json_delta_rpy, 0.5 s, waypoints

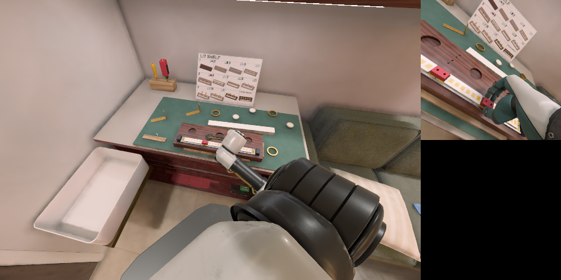R 350 -412 74, 3 -5 -100, 64 -77 6, 18, tips 15 29 124, 24 63 126, 6 63 125, -10 43 56, -22 42 51. Base. Head -38 52. Camera 52 -51 711, 48 -38 -79, -61 -79 0

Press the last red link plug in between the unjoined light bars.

{"arm": {"position": {"x": 0.0, "y": 0.0, "z": 4.0}, "rotation": {"roll": 0.6, "pitch": 0.1, "yaw": 0.0}, "grip": 0.24, "thumb": {"thumb_x": 0.1, "thumb_y": -2.3, "thumb_z": -0.1}, "index": {"index_x": 0.0, "index_y": 4.0, "index_z": 0.0}, "middle": {"middle_x": 0.0, "middle_y": 2.2, "middle_z": 0.1}, "ring": {"ring_x": 0.1, "ring_y": -3.2, "ring_z": 7.5}, "little": {"little_x": 0.1, "little_y": -1.7, "little_z": 5.4}}, "base": {"forward": 0.3, "left": -0.1, "turn_left": 0.0}, "head": {"pan": 0.1, "tilt": 0.0}}
